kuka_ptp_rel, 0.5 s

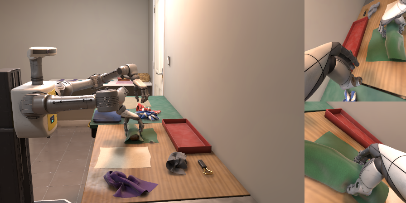R joints 90 40 -77 107 -127 82 -92, 597 -4 37, 8 0 -100, 100 2 8, 56, tips 12 10 134, 26 82 135, 7 82 135, -11 83 132. L joints 66 70 -41 108 95 -72 3, 655 263 174, 0 0 -100, -65 76 0, 31, tips 15 -27 134, 25 -74 135, 7 -74 135, -11 -74 131. Torso joints 553. Base. Camera 522 -1627 571, 11 97 -21, 99 -11 1

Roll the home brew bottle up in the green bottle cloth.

R: PTP_REL {A1 0.78, A2 0.97, A3 3.01, A4 -5.14, A5 13.98, A6 0.25, A7 -8.37}
R: GRIP(41.7)
L: PTP_REL {A1 0.00, A2 0.06, A3 0.03, A4 0.14, A5 -0.01, A6 0.01, A7 0.09}
